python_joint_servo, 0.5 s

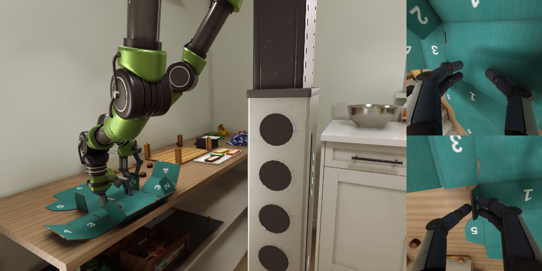R joints -20 25 42 -37 -93 -59, 515 -140 63, -10 -8 -99, 10 99 -9, 10, tips 0 -13 144, 12 13 146, -12 14 146. L joints -20 4 67 -2 -71 -76, 428 11 35, -7 -61 -79, 10 78 -61, 40, tips 0 29 145, 12 -28 147, -12 -28 147. Torso joints 790. Base. Camera -219 609 407, 46 -87 -18, -88 -47 -3
right.servo_j([-0.348, 0.439, 0.725, -0.653, -1.631, -1.028])
right.gripper.move(0.010)
right.move_thumb(0.000, -0.013, 0.144)
right.move_index(0.012, 0.013, 0.146)
right.move_middle(-0.012, 0.014, 0.146)
left.servo_j([-0.346, 0.078, 1.165, -0.039, -1.246, -1.334])
left.gripper.move(0.040)
left.move_thumb(0.000, 0.029, 0.145)
left.move_index(0.012, -0.028, 0.147)
left.move_middle(-0.012, -0.028, 0.147)
torso.move(0.790)
base.move(0.000, 0.000, 0.000)

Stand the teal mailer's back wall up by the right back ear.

right.servo_j([-0.348, 0.444, 0.713, -0.652, -1.623, -1.023])
right.gripper.move(0.003)
right.move_thumb(0.000, -0.011, 0.145)
right.move_index(0.012, 0.009, 0.146)
right.move_middle(-0.012, 0.009, 0.147)
left.servo_j([-0.342, 0.081, 1.141, -0.036, -1.228, -1.340])
left.gripper.move(0.064)
left.move_thumb(0.000, 0.053, 0.146)
